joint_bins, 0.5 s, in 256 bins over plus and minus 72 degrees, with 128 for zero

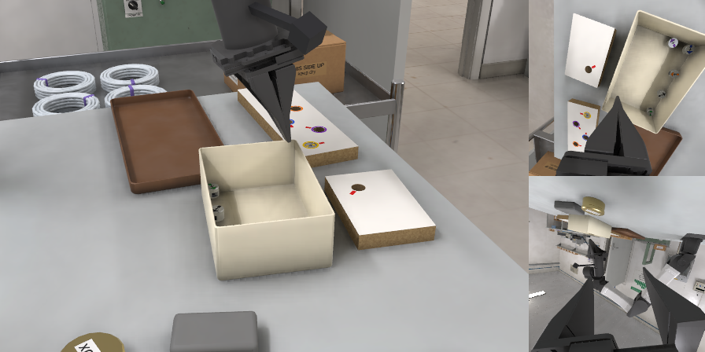R joints 64 -70 166 9 93 -22, 193 -91 125, 48 84 -26, -85 37 -37, 75. L joints 9 24 85 58 88 108, 495 187 92, 23 -7 -97, -96 -17 -21, 0. Camera 387 -381 363, 13 86 -49, 99 -16 -1

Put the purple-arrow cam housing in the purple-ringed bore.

128 128 128 128 128 128 255 138 146 100 159 126 124 0
